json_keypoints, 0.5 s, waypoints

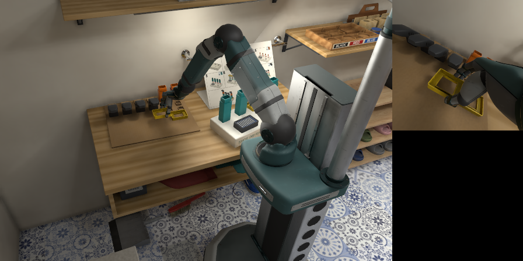R 281 -574 866, 30 -2 -95, -6 -100 0, 54, tips 15 11 125, 24 80 125, 6 80 126. Base. Camera 620 663 1751, -30 -73 -62, -93 37 1
{"arm": {"points": [245.5, -572.0, 980.5, 283.3, -536.9, 866.0, 279.2, -611.0, 865.9], "thumb": [15.3, 10.9, 124.6], "index": [24.1, 79.9, 125.4], "middle": [6.5, 80.1, 125.6]}, "base": [0.0, 0.0, 0.000]}

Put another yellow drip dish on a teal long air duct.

{"arm": {"points": [281.2, -556.9, 989.3, 319.1, -527.4, 875.4, 318.6, -587.0, 875.4], "thumb": [16.1, 25.0, 123.5], "index": [23.6, 72.9, 124.6], "middle": [6.2, 72.9, 124.4]}, "base": [0.0, 0.0, -0.001]}
